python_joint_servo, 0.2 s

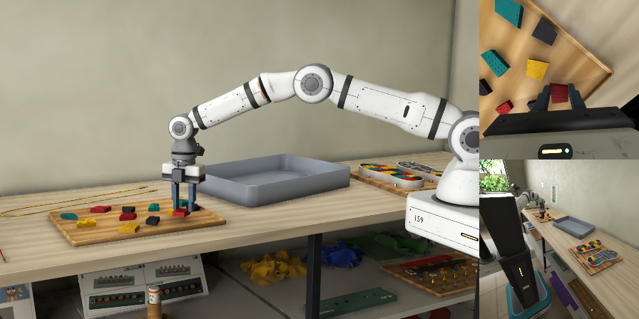R joints 42 68 48 0 64 96, 604 -496 44, 1 0 -100, -67 74 0, 36. Torso joints 507. Base. Camera 1242 1019 492, -46 -87 -19, -88 47 1
arm.servo_j([0.740, 1.181, 0.838, 0.003, 1.118, 1.669])
arm.gripper.move(0.036)
torso.move(0.507)
base.move(0.000, 0.000, 0.000)

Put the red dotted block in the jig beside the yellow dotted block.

arm.servo_j([0.756, 1.088, 0.909, 0.003, 1.140, 1.626])
arm.gripper.move(0.032)
